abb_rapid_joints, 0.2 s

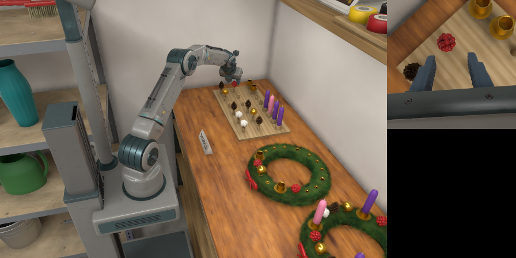R joints -51 53 -12 62 23 32 -20, 605 565 104, 36 44 -82, 78 -63 0, 45. Torso joints 505. Base. Camera 84 -814 909, 16 77 -61, 97 -22 -2
MoveAbsJ [-50.9,53.4,-11.7,62.4,22.8,31.8,-20.2], vmax, fine, tool0;
g_MoveTo 44.8;
Set_torso [504.7];
Set_base [0.0,0.0,0.0];

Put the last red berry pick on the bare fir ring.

MoveAbsJ [-51.8,56.2,-12.7,57.6,22.5,33.3,-17.7], vmax, fine, tool0;
Set_base [-0.1,0.0,0.0];
